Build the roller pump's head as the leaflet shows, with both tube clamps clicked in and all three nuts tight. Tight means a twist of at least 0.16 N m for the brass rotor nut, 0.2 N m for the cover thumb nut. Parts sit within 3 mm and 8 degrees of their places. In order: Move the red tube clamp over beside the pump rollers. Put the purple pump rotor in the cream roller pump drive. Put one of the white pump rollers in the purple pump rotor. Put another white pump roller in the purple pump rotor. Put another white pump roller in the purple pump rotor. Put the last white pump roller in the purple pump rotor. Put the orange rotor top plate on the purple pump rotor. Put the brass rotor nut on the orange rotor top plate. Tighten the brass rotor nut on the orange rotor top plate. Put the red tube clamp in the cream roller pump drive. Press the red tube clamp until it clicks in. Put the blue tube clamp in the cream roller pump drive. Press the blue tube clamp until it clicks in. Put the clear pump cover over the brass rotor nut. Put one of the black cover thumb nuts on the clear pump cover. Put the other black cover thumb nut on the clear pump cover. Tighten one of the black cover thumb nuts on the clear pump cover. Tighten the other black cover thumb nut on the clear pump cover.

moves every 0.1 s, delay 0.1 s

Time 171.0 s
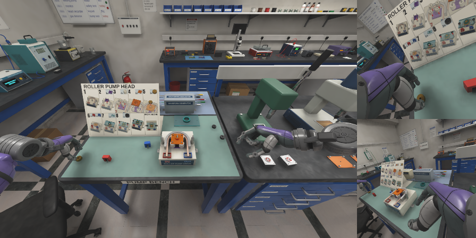C541 R559591313432571482474500597026t515518624i515575625m506544574r490540566e624547229 L378624329501600501526500404039t515480624i524426625m506426625r490460566e382569230 E500541

hold
hold
hold
L500507500
L500515500t500497500i500503500m500503500
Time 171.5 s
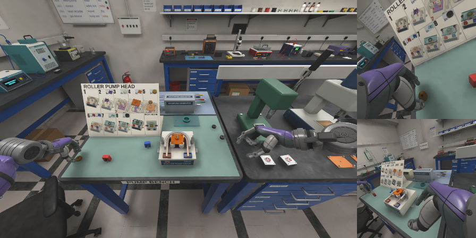C541 R559591313432571482474500597026t515518624i515575625m506544574r490540566e624547229 L376627328500600500526500404039t515480624i524426625m506426625r490460566e382570230 E500541

L500517501t500495500i500505500m500505500
L500513501t500495500i500505500m500505500
L500507500t500495500i500505500m500505500
Lt500496500i500505500m500505500
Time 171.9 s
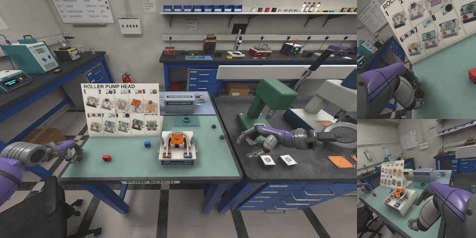C541 R559591313432571482474500597026t515518624i515575625m506544574r490540566e624547229 L376633328500600500527500404030t515475624i524431625m506431625r490460566e384574231 E500541

Lt500496500i500505500m500505500
Lt500496500i500506500m500505500
Lt500495500i500506500m500505500
Lt500501500i500501500m500505500
